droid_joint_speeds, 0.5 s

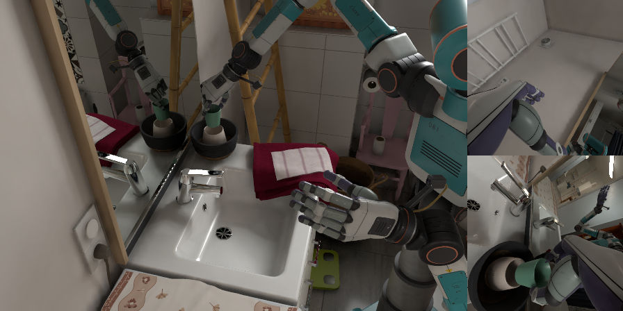R joints 0 123 -48 101 22 1 69, 370 -643 175, 5 -38 -92, 99 14 0, 28, tips 15 12 122, 15 78 123, 7 32 71, -8 28 65, -17 31 57. L joints 31 16 -4 128 43 -41 71, 522 83 489, 35 -92 14, -82 -38 -43, 93, tips 15 10 122, 21 -103 119, 4 -105 123, -13 -106 119, -28 -101 98. Torso joints 473. Camera 887 495 989, -36 -69 -63, -87 49 -4

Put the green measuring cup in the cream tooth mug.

[-0.01, -0.24, 0.04, -0.05, -0.07, -0.15, -0.08, 0.86, -0.002, -0.001, -0.001, 0.000, 0.000, 0.000, 0.000, 0.000, 0.000, 0.000, 0.002, -0.001, 0.000, 0.000, 0.000, 0.00, 0.00, 0.00, 0.00, 0.00, 0.00, 0.00, 0.00, 0.000, 0.000, 0.000, 0.000, 0.000, 0.000, 0.000, 0.000, 0.000, 0.000, 0.000, 0.000, 0.000, 0.000, 0.000, 0.000]
